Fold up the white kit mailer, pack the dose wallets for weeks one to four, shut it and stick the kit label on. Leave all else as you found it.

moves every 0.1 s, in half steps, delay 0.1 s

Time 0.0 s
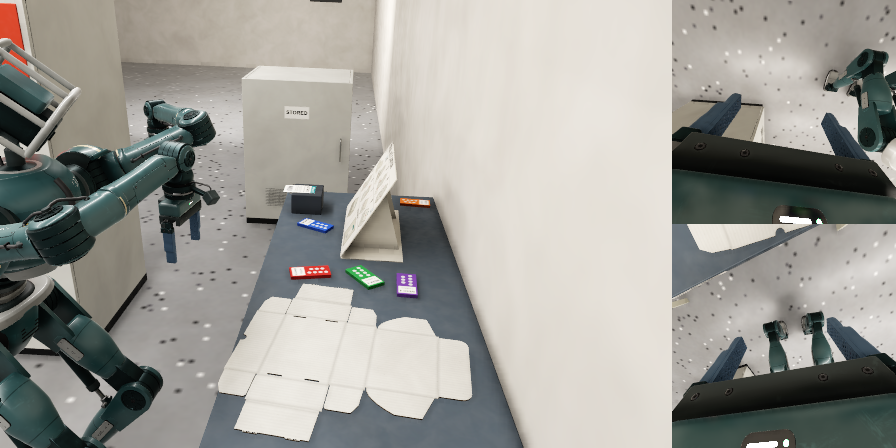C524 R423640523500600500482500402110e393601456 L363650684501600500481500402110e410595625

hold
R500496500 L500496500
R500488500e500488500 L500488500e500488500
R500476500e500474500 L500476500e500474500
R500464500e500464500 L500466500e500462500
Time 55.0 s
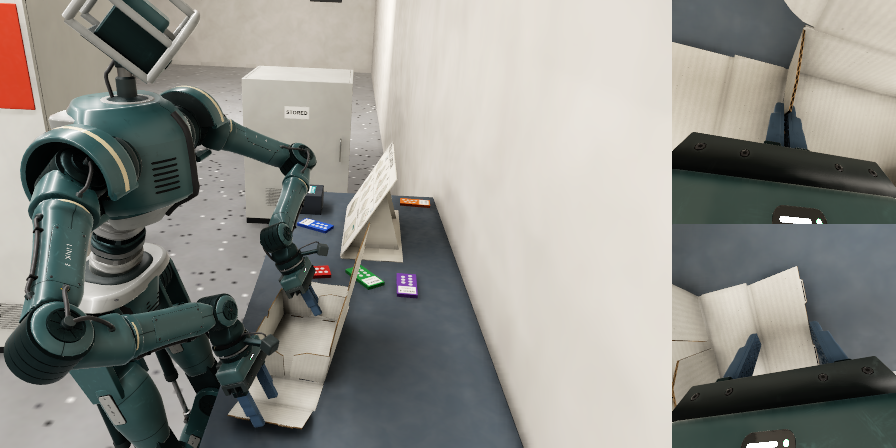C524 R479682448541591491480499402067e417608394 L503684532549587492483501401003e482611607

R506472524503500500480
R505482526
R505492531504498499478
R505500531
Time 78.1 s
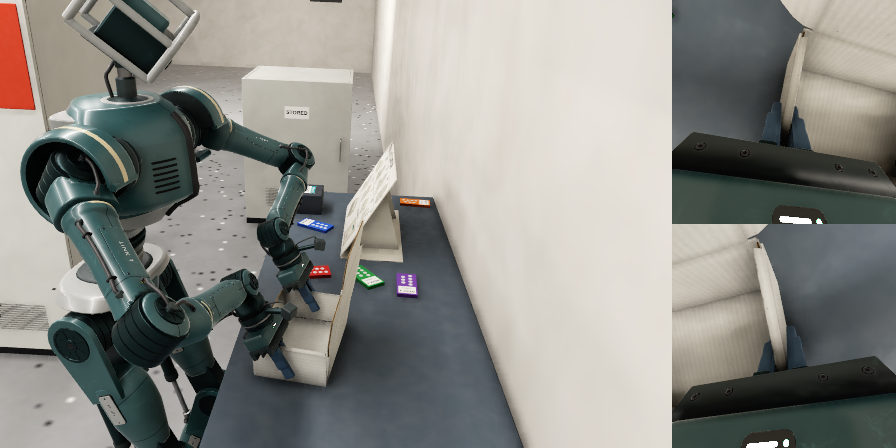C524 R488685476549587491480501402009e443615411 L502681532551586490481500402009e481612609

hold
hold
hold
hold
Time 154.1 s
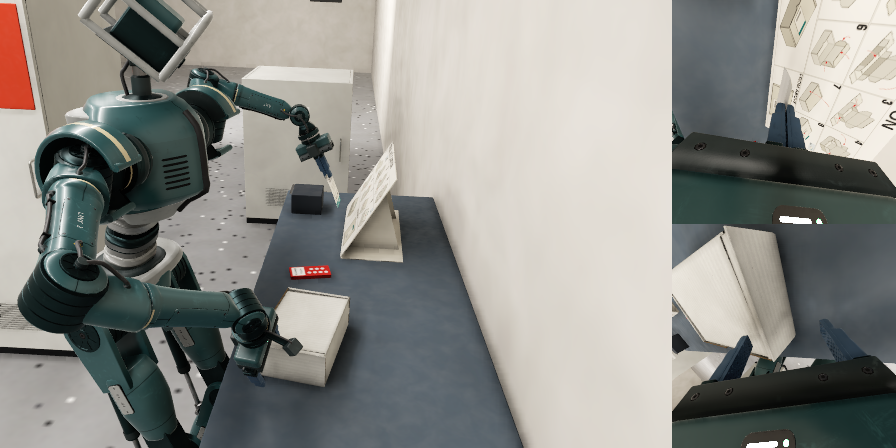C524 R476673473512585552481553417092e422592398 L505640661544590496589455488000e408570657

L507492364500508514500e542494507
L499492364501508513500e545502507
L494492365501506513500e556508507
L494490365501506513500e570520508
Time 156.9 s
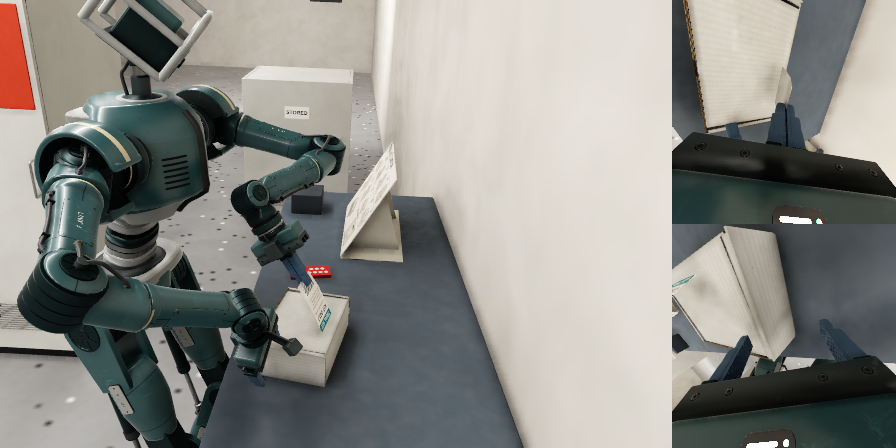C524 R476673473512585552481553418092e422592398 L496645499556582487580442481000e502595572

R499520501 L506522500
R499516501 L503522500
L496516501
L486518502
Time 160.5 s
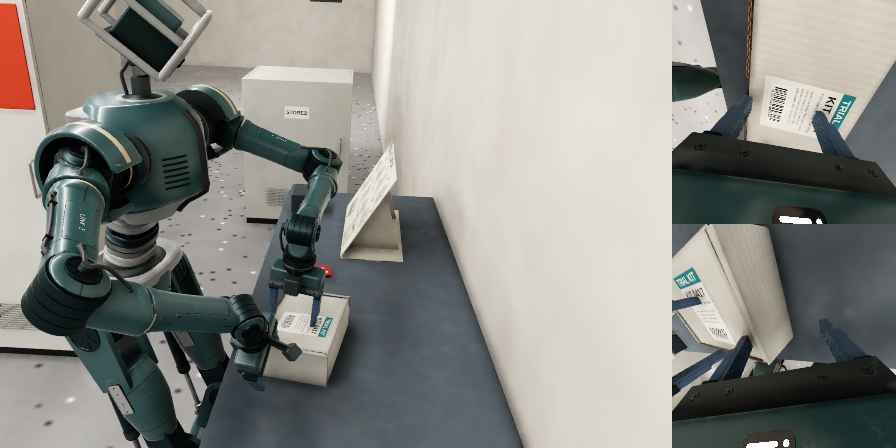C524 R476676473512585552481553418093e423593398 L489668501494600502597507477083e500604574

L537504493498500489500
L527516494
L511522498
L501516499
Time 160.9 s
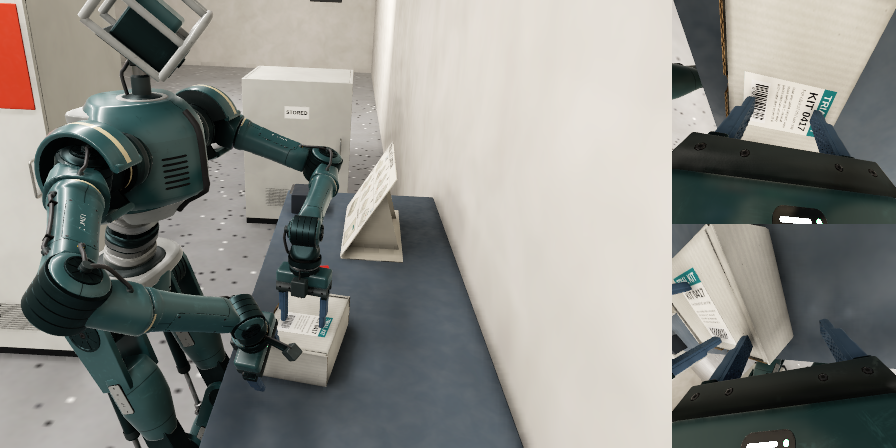C524 R476676473512585552481553418093e423593398 L495670500500600500597500477075e500603573

L500510500
L500500500
L500490500
L500488500
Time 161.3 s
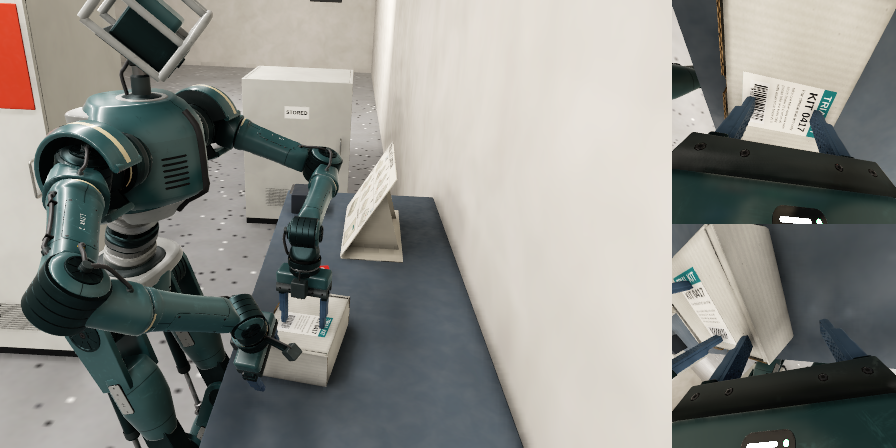C524 R476676473512585552481553418093e423593399 L495669500500600500597500477076e500603573

hold
hold
hold
R500500500 L493464531
R500498500 L485434563500502500500
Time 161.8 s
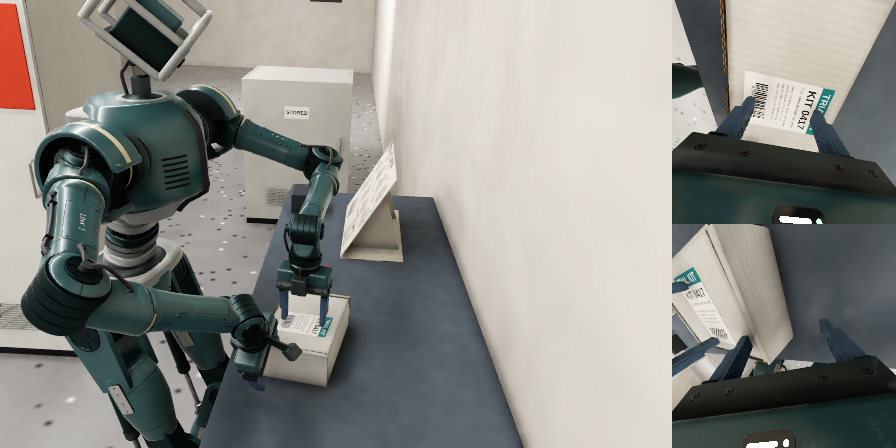C524 R476676473512585552481553418093e423593398 L495668500500600500597500477076e500603573

R500496500 L484444589500510500500
R500496500 L487472600500520500500
R500496500500502500500 L491488596500540500500
R497488497 L493492586500558500500
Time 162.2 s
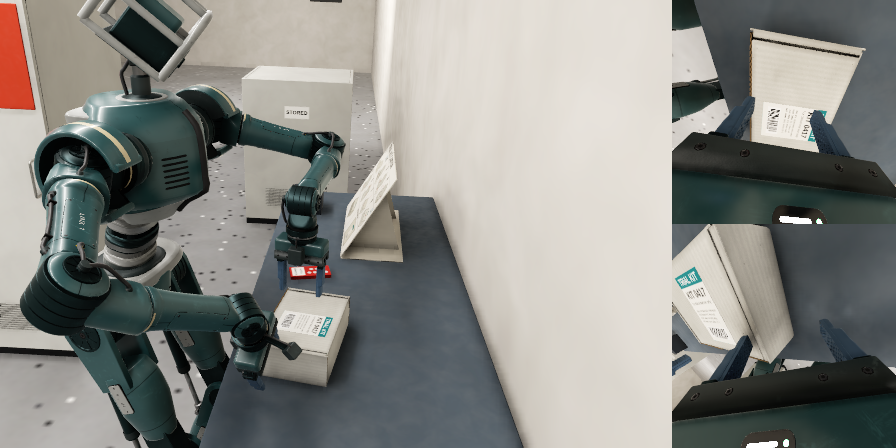C524 R476675473512585552481553418093e423593398 L492658516500600500595500470076e502597591

R485452478493500501500 L492492579501566501500
R467418459484500504500 L492492576501566501500
R449416449467500509500 L490492578500568500500
R435432443447500514500 L492492579500568500500
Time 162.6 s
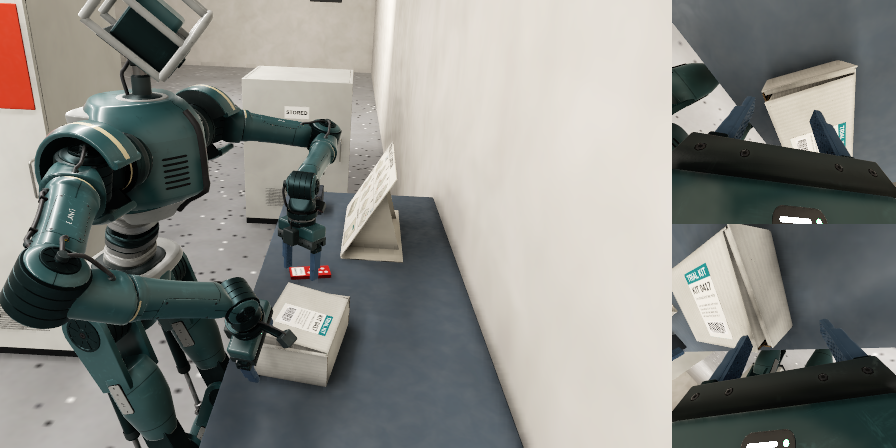C524 R474668470512586549480550416092e416588396 L491656532500600500576500435076e498593608

R431442438434502518500 L493492578500566500500
R433448440436502516500 L493492575500566500500
R457466460459502509500e516478502 L493492575500568500500
L493492575501568499500
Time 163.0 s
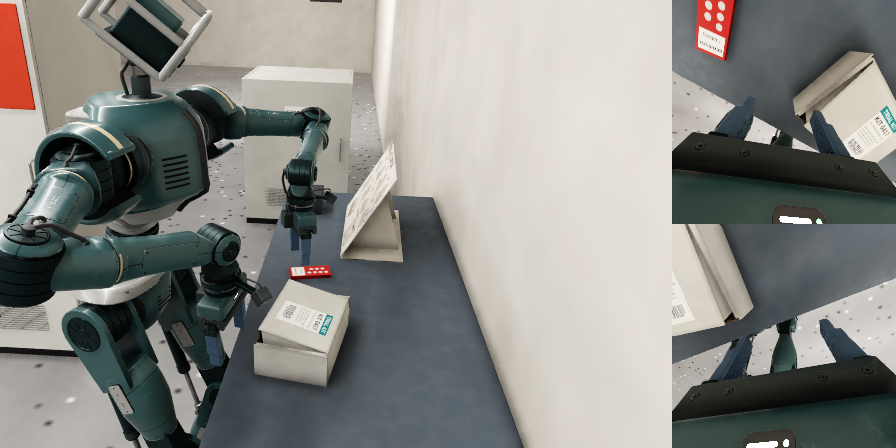C524 R458653456502600507476507403092e413580395 L489654551500600499530499405076e490589625

R497500497497500503500 L493492575501566499500
L493494572501562501500
L496496545501540501500
hold
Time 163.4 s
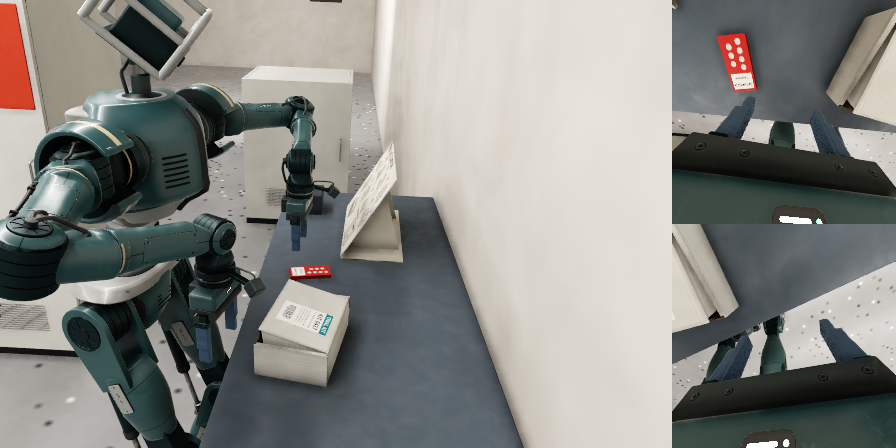C524 R456651454500600500475500403092e414579395 L488653565500600500488500401076e478584640

hold
L501500499
R501500504500504500488 L500500500500500500500
R512498527500526500500
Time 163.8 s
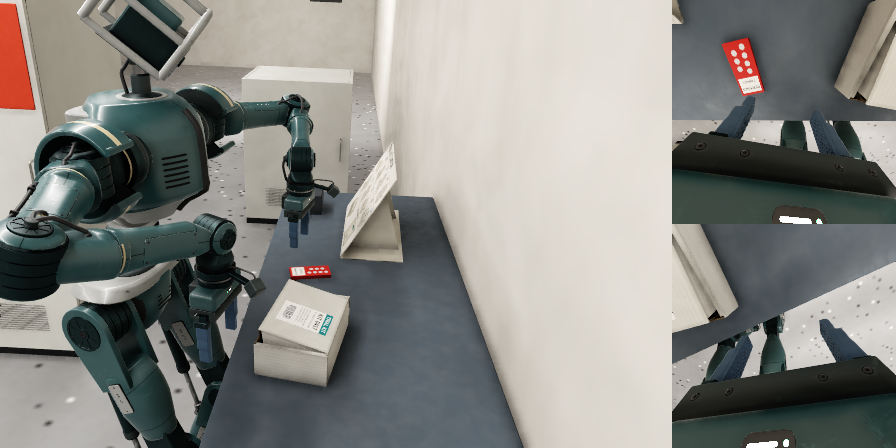C524 R456651454500600500476500403092e414579395 L487652569500600500476500403076e476584641

R522496550500550500500 L500500500
R526496563500560500500
R526496566500562500500e584498534 Le500502500
R526496563500564500500
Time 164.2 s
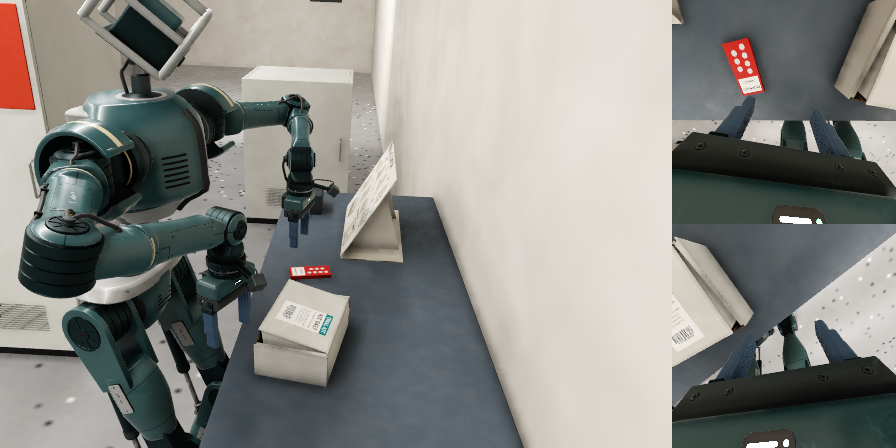C524 R460650463500600500448500415080e426579398 L487652569500600500476500403076e476584641

R528494562499564499500
R526496563500562497500
R526498563501562499500
R526498563501564499500
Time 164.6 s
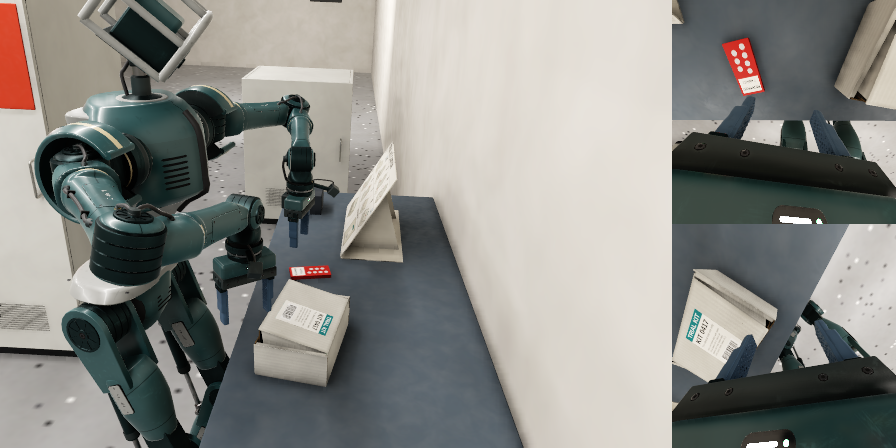C524 R466650477500600499415500447080e443580407 L487652569500600500476500403076e476584642

R525502562500564500500
R526510560500562500500e553508554
R526520560501560499500
R528534562501552499500
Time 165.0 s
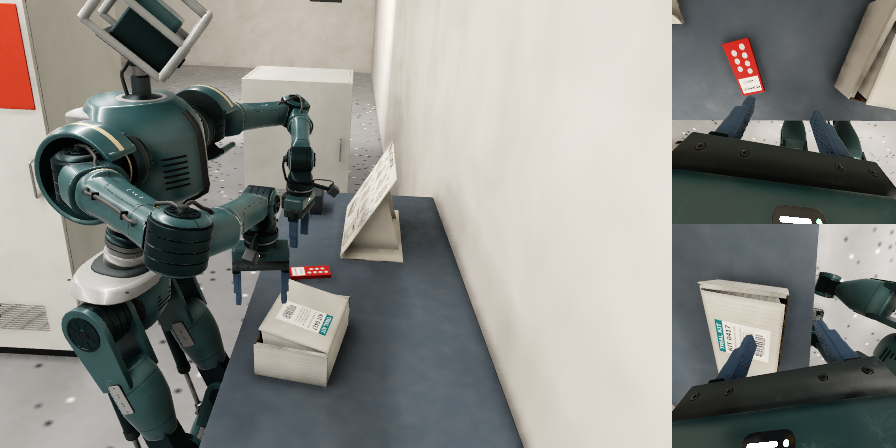C524 R472650490500600500400500492080e456582418 L487652569500600500476500403076e476584642

R526544560501540499500 L500500500
R517552539500522500500
R504554516
R497544500
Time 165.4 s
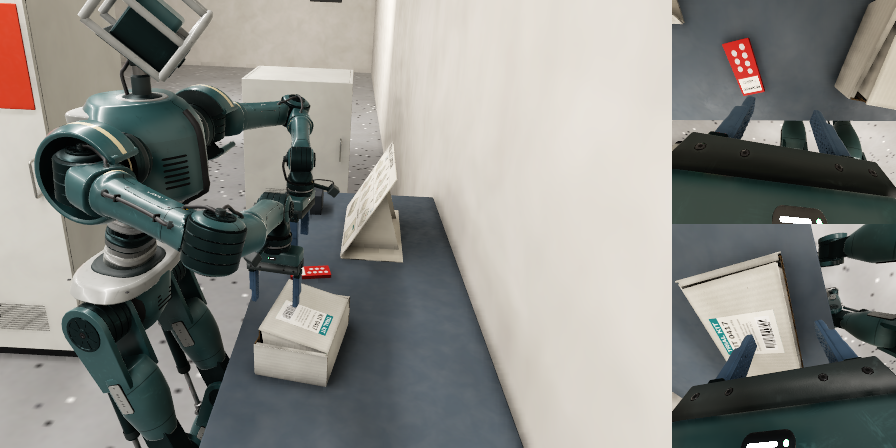C524 R477659501499600500402499521080e463589429 L487652569500600500476500403076e476584642

R496532498
R497524500
R497522500
R497518500
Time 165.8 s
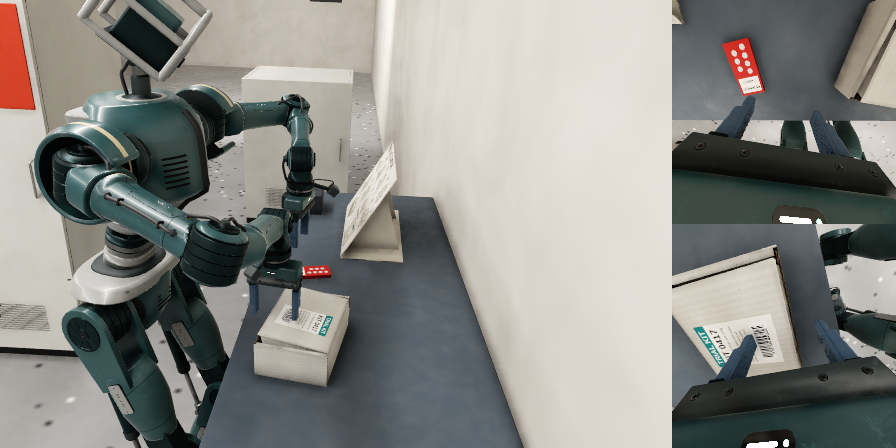C524 R476667502500600500402500521080e463594430 L487652569500600500476500403076e476584642

R500516500
R500512500500500500500
R500508500
hold
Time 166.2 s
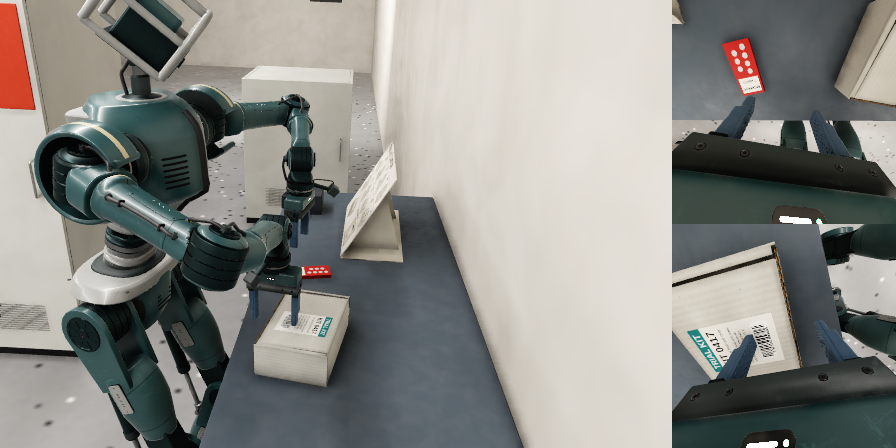C524 R476670502500600500402500521080e463595431 L487652569500600500476500403076e476584642

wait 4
R500500500
R500498500
hold
R500496500
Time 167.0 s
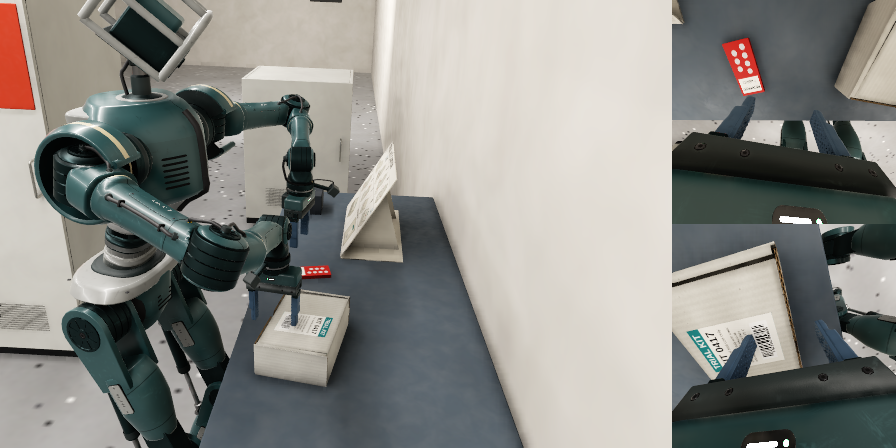C524 R476670502500600500402500521080e463595431 L487652569500600500476500403076e476584642

R500496500
R500496500
R500496500
R500496500
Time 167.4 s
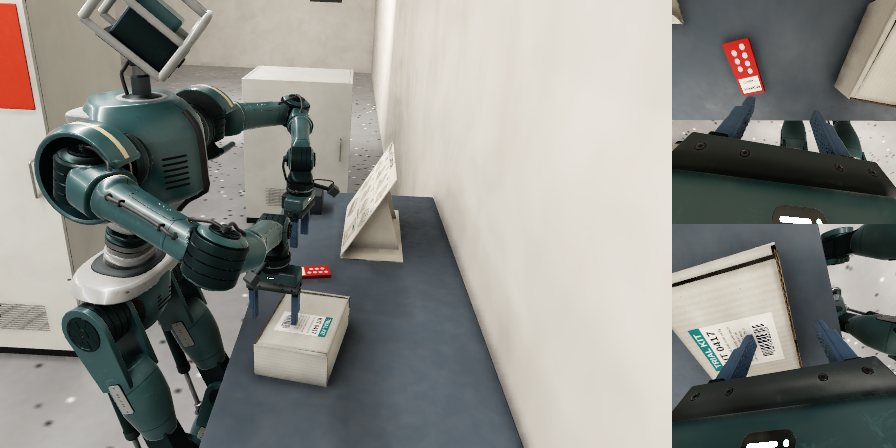C524 R476669502500600500402500521080e463595431 L487652569500600500476500403076e476584642

R500496500
R500496500
R500496500
hold
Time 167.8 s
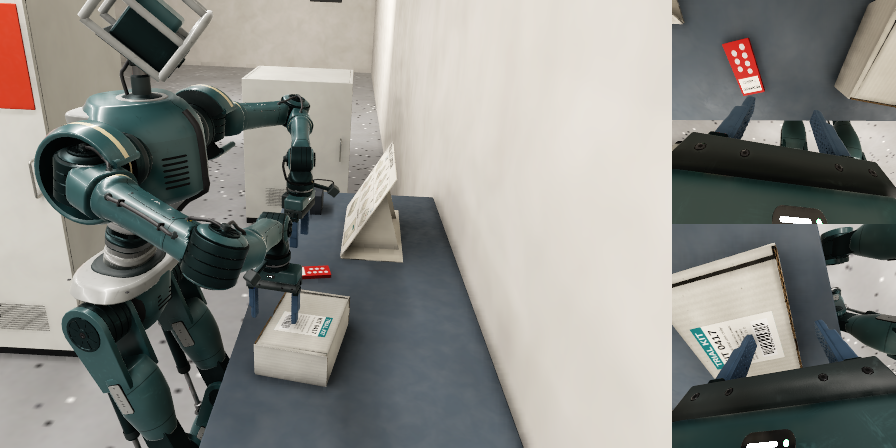C524 R476668502500600500402500521080e463595430 L487652569500600500476500403076e476584642

hold
hold
R491460481
R481426460500498500500
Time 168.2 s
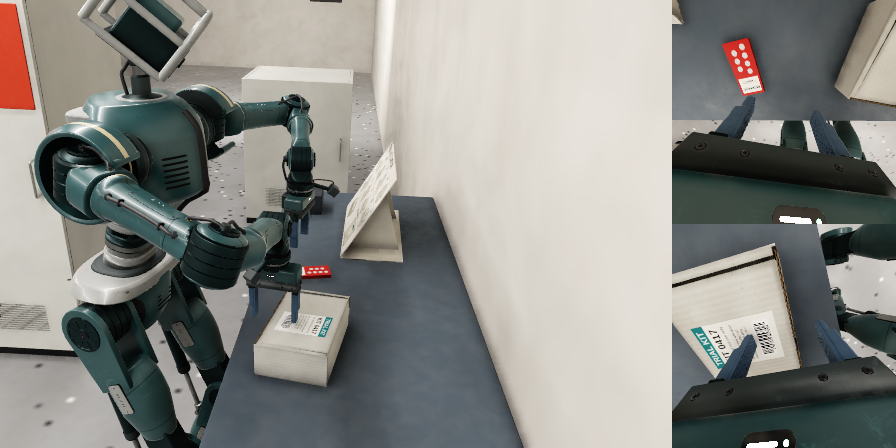C524 R476668502500600500402500521080e463594430 L487652569500600500476500403076e476584642

R475436441500484500500
R471470431500468500500
R474488434500454500500
R476492443499444501500e455474449
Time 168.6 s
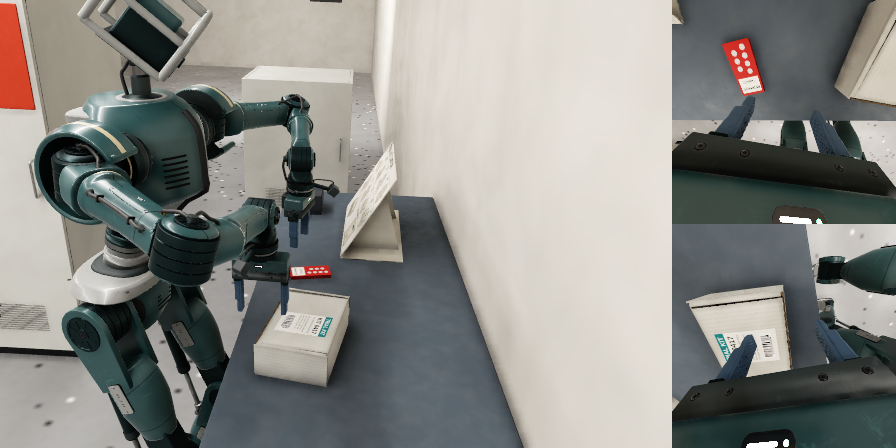C524 R470656489500600500400500505080e455587419 L487652569500600500476500403076e476584642

R479492446499438501500e457474460
R478492447499436501500
R476492445499438501500
R479492446500438500500
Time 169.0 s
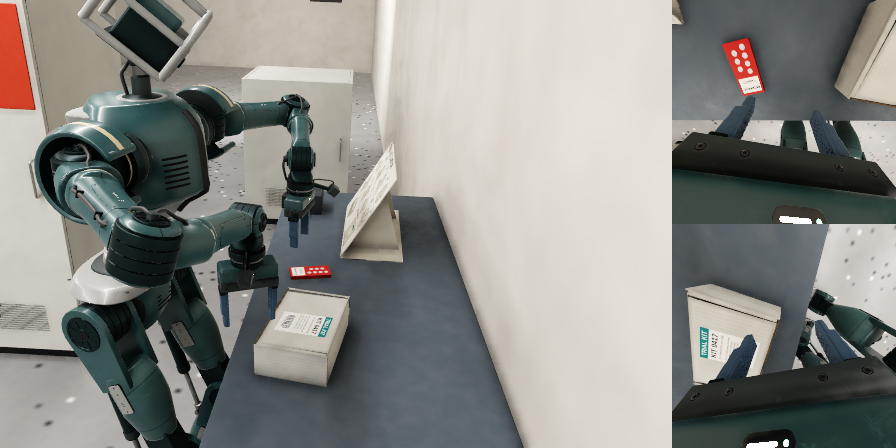C524 R466655477500600500408500461080e445582409 L487652569500600500476500403076e476584642

R479492446500438500500
R479492446499438501500
R479492446499438501500
R479492448500436503500
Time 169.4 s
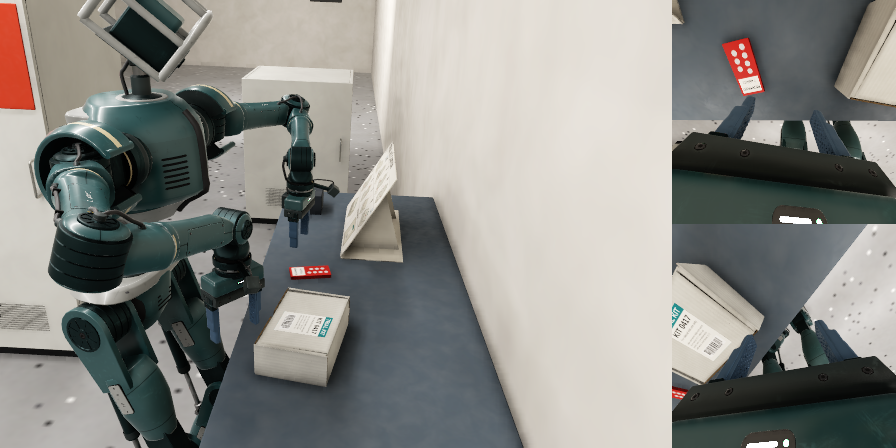C524 R461653465500600500435500424080e432579401 L487652569500600500476500403076e476584642

R478492447501436501500
R479494451500442500500
R487496468499464501500
R498498489499486501500
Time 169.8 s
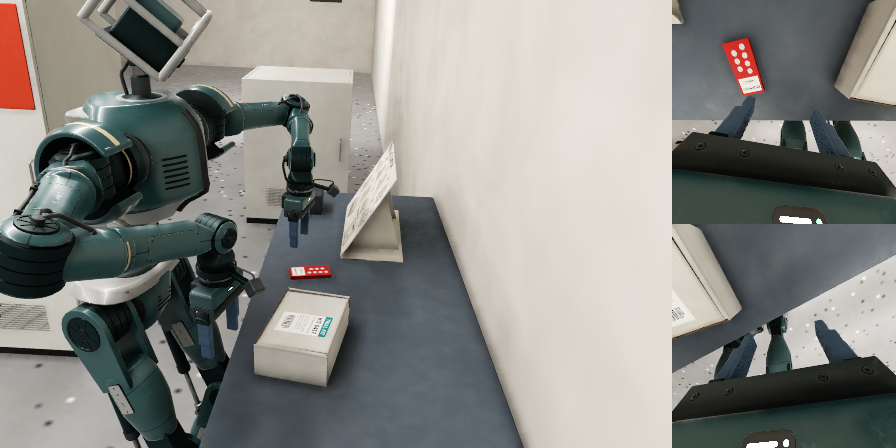C524 R456651455500600501473501404080e416578395 L487652569500600500476500403076e476584642

R501500499e504490502
Re503492500
hold
hold
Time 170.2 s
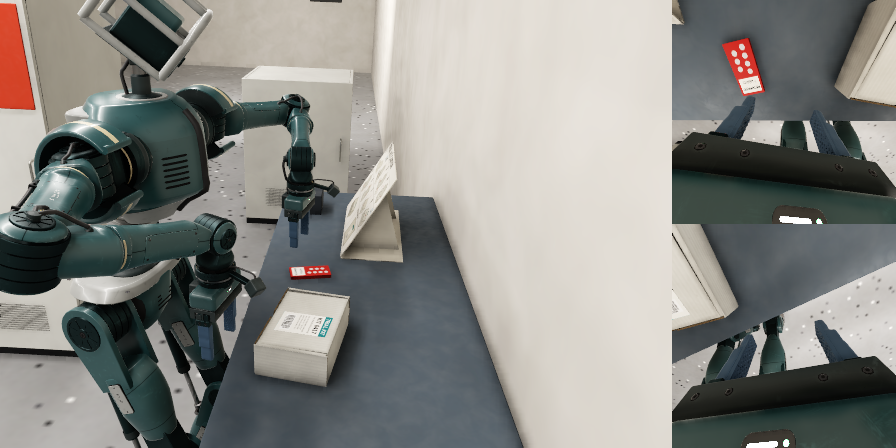C524 R456651454500600500476500403080e415577395 L487652569500600500476500403076e476584642

hold
hold
hold
hold
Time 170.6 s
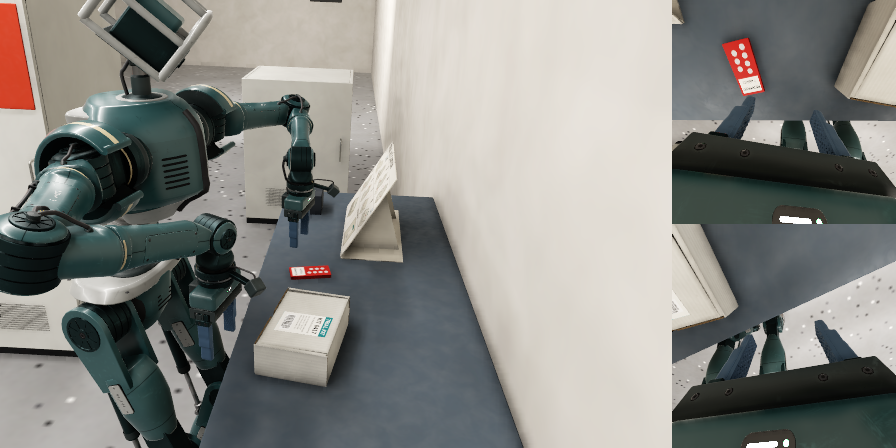C524 R456651454500600500476500403080e415577395 L487652569500600500476500403076e476584642

hold
hold
hold
hold
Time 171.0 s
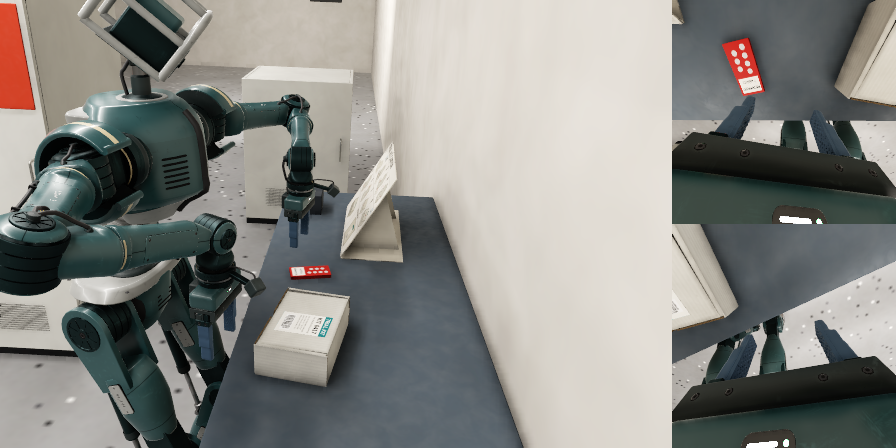C524 R456651454500600500476500403080e415577395 L487652569500600500476500403076e476584642

done
